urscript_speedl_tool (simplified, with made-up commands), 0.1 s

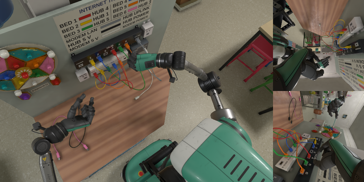R 46 690 456, -50 51 70, -82 -2 -57, 11, tips 16 29 124, 15 65 126, 6 43 73, -10 40 63, -22 40 58. L -132 660 240, 39 -32 86, -59 -81 -4, 17, tips 15 -25 125, 16 -69 125, 6 -43 74, -10 -40 66, -21 -39 60. Base. Camera 1099, 9 92 39, 100 -9 0

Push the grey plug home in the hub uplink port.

right: speedl(in_tool([-0.022, -0.159, 0.050, 0.00, 0.00, 0.00]), a=5)
right: rq_move(228)
right: set_thumb([0.000, 0.000, 0.000])
right: set_index([0.000, 0.000, 0.000])
right: set_middle([0.000, 0.000, 0.000])
right: set_ring([0.000, 0.000, 0.000])
right: set_little([0.000, 0.000, 0.000])
left: speedl(in_tool([0.000, 0.000, 0.000, 0.00, 0.00, 0.00]), a=5)
left: rq_move(210)
left: set_thumb([0.000, 0.000, 0.000])
left: set_index([0.000, 0.000, 0.000])
left: set_middle([0.000, 0.000, 0.000])
left: set_ring([0.000, 0.000, 0.000])
left: set_little([0.000, 0.000, 0.000])
set_base([0.000, 0.000, 0.00])
